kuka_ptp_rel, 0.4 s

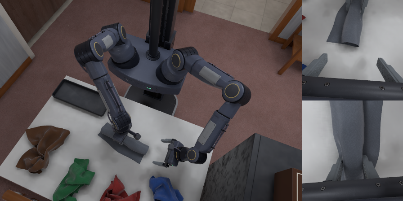R joints -21 63 9 83 -40 47 -30, 500 41 832, 6 0 -100, 100 -8 6, 41. L joints 47 54 34 84 -5 58 -110, 500 245 856, 0 -71 -71, -100 0 0, 110. Torso joints 528. Base. Camera 798 261 1940, -45 -13 -88, -36 93 5

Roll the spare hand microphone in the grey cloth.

R: PTP_REL {A1 4.24, A2 4.31, A3 4.80, A4 -10.12, A5 6.88, A6 13.13, A7 -9.11}
R: GRIP(32.2)
